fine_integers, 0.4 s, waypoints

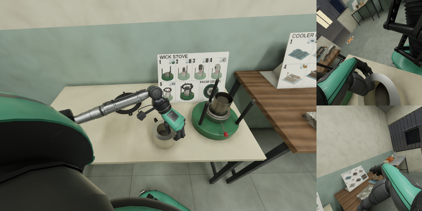R 301 -483 469, 76 49 -43, 65 -63 43, 96, tips 15 -12 123, 21 106 124, 4 106 125, -13 107 122, -28 104 102. L 376 144 91, 0 0 -100, 12 99 0, 16, tips 15 -32 124, 23 -63 125, 6 -63 125, -10 -40 65, -21 -39 59. Base. Head 30 43. Camera 108 41 597, 57 37 -73, 50 -87 -4
30101,-48284,46890,-22574,-13383,-16595,9600,1496,-1202,12307,2111,10564,12424,395,10633,12532,-1254,10668,12163,-2814,10436,10223,37586,14366,9125,1938,31340,30,1572,1519,-3198,12371,2336,-6283,12496,625,-6259,12453,-986,-3998,6507,-2133,-3921,5858,0,0,0,5253,7509

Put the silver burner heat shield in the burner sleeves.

30102,-48268,46893,-22574,-13382,-16595,9600,1492,-1200,12307,2112,10562,12425,393,10631,12533,-1256,10666,12164,-2815,10434,10224,37588,14364,9146,1935,31338,25,0,1606,-4162,12179,2279,-5813,12428,630,-5847,12369,-987,-3994,6329,-2099,-3929,5690,1,2,0,5251,7509
